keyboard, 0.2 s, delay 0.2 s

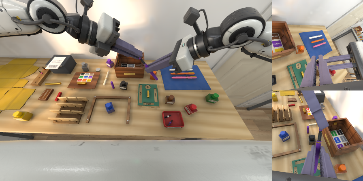R 58 271 300, -65 70 29, 42 0 91, 12. L 7 223 326, 77 58 27, 64 -71 -30, 8. Base. Head 0 56. Camera 453, 0 83 56, 100 0 0

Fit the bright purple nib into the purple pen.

R> x12 L> d5 f6 s2 x8
